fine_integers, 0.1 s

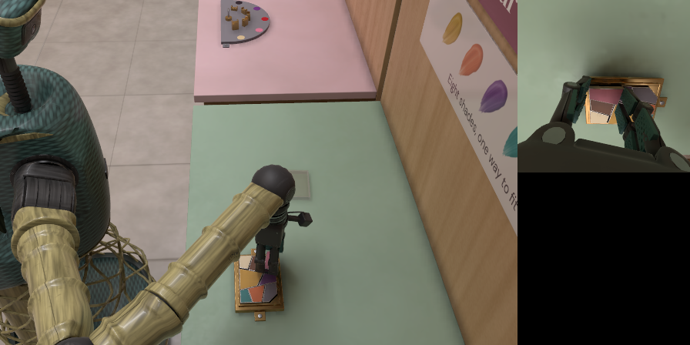R 552 -435 53, 0 0 -100, -45 -89 0, 53. Base. Camera 332 -1133 1052, 19 68 -71, 97 -25 1
55162,-43457,5262,30547,-7326,-52,5338,0,0,0

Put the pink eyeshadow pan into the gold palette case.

55241,-43282,5066,30546,-7327,-54,4758,-2,3,0
